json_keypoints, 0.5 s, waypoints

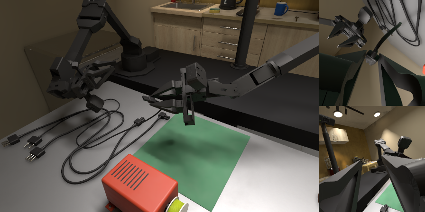R 448 -219 1052, -47 80 38, 86 52 -2, 33. L 461 -71 995, 43 -89 -17, 73 45 -51, 20. Camera 837 200 1304, -68 -46 -58, -54 84 -4
{"right": {"points": [504.3, -315.1, 1006.9, 424.7, -233.2, 1052.5, 470.4, -205.7, 1051.7]}, "left": {"points": [409.0, 35.5, 1015.9, 475.6, -61.7, 985.2, 445.9, -80.0, 1005.6]}}

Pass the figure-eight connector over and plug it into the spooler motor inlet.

{"right": {"points": [504.3, -315.0, 1006.9, 424.7, -233.2, 1052.5, 470.4, -205.7, 1051.7]}, "left": {"points": [413.7, 42.8, 1004.9, 488.3, -32.8, 946.2, 469.8, -57.5, 965.7]}}
